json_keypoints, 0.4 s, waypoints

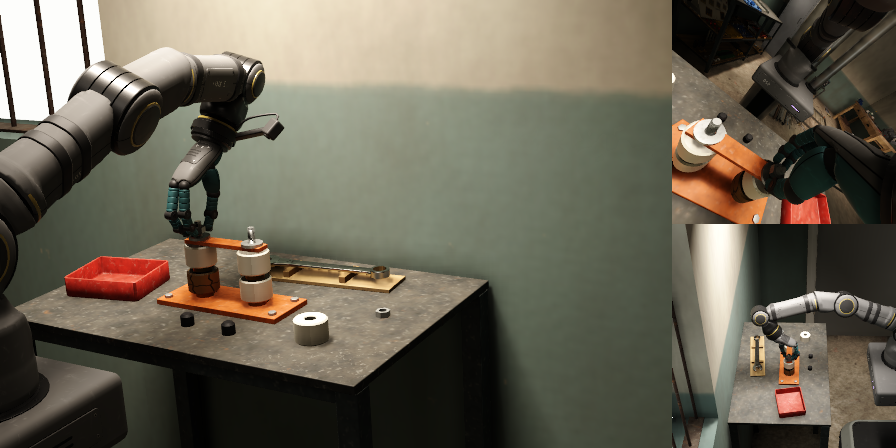R 506 46 908, 1 0 -100, -98 22 0, 19, tips 13 24 104, 20 55 105, 5 56 105. Base. Camera -610 -860 1319, 82 50 -28, 51 -86 -6
{"arm": {"points": [505.0, 45.9, 1028.0, 524.6, 41.7, 908.1, 486.6, 50.2, 907.9], "thumb": [13.2, 24.0, 104.4], "index": [20.5, 54.9, 104.8], "middle": [5.3, 56.3, 105.5]}, "base": [0.0, 0.0, 0.000]}

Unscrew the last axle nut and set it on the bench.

{"arm": {"points": [505.0, 45.3, 1029.2, 527.4, 38.9, 909.3, 483.6, 51.6, 909.1], "thumb": [12.8, 20.3, 104.4], "index": [20.5, 59.0, 104.9], "middle": [5.4, 58.3, 105.5]}, "base": [-0.1, -0.1, 0.000]}
